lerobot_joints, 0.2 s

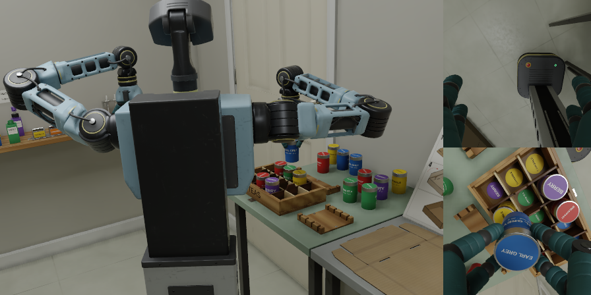R joints 65 71 -51 122 -89 108 140, 392 -291 194, -1 0 -100, 2 100 0, 26, tips 19 -21 130, 19 21 130, -19 22 131, -19 -22 130. L joints 139 63 -111 125 -59 98 -30, 346 222 293, 0 0 -100, 0 -100 0, 112, tips 19 66 131, 19 -66 131, -19 -66 131, -19 66 131. Torso joints 667. Base. Camera -1002 -151 649, 95 6 -31, 5 -100 -7
{"right_j1.pos": 65.2, "right_j2.pos": 70.9, "right_j3.pos": -51.0, "right_j4.pos": 121.9, "right_j5.pos": -88.6, "right_j6.pos": 107.6, "right_j7.pos": 139.8, "right_grip.pos": 23, "right_thumb_x.pos": 18.9, "right_thumb_y.pos": -21.3, "right_thumb_z.pos": 130.2, "right_index_x.pos": 18.6, "right_index_y.pos": 21.1, "right_index_z.pos": 130.5, "right_middle_x.pos": -18.6, "right_middle_y.pos": 21.8, "right_middle_z.pos": 130.6, "right_ring_x.pos": -18.6, "right_ring_y.pos": -21.8, "right_ring_z.pos": 130.4, "left_j1.pos": 139.5, "left_j2.pos": 63.4, "left_j3.pos": -111.0, "left_j4.pos": 125.4, "left_j5.pos": -59.1, "left_j6.pos": 97.5, "left_j7.pos": -30.0, "left_grip.pos": 100, "left_thumb_x.pos": 18.6, "left_thumb_y.pos": 66.1, "left_thumb_z.pos": 131.0, "left_index_x.pos": 18.6, "left_index_y.pos": -66.1, "left_index_z.pos": 131.0, "left_middle_x.pos": -18.6, "left_middle_y.pos": -66.1, "left_middle_z.pos": 131.0, "left_ring_x.pos": -18.6, "left_ring_y.pos": 66.1, "left_ring_z.pos": 131.0, "t1.pos": 667.0, "forward.pos": 0.0, "left.pos": 0.0, "turn_left.pos": 0.0}

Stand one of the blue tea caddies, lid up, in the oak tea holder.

{"right_j1.pos": 72.7, "right_j2.pos": 57.0, "right_j3.pos": -59.0, "right_j4.pos": 117.5, "right_j5.pos": -90.4, "right_j6.pos": 108.8, "right_j7.pos": 138.4, "right_grip.pos": 10, "right_thumb_x.pos": 18.5, "right_thumb_y.pos": -15.3, "right_thumb_z.pos": 128.5, "right_index_x.pos": 19.6, "right_index_y.pos": 11.1, "right_index_z.pos": 127.5, "right_middle_x.pos": -17.6, "right_middle_y.pos": 10.8, "right_middle_z.pos": 127.5, "right_ring_x.pos": -17.6, "right_ring_y.pos": -11.3, "right_ring_z.pos": 127.4, "left_j1.pos": 139.5, "left_j2.pos": 63.5, "left_j3.pos": -110.9, "left_j4.pos": 125.4, "left_j5.pos": -59.0, "left_j6.pos": 97.6, "left_j7.pos": -30.0, "left_grip.pos": 100, "left_thumb_x.pos": 18.6, "left_thumb_y.pos": 66.1, "left_thumb_z.pos": 131.0, "left_index_x.pos": 18.6, "left_index_y.pos": -66.1, "left_index_z.pos": 131.0, "left_middle_x.pos": -18.6, "left_middle_y.pos": -66.1, "left_middle_z.pos": 131.0, "left_ring_x.pos": -18.6, "left_ring_y.pos": 66.1, "left_ring_z.pos": 131.0, "t1.pos": 666.5, "forward.pos": 0.1, "left.pos": 0.1, "turn_left.pos": 0.0}
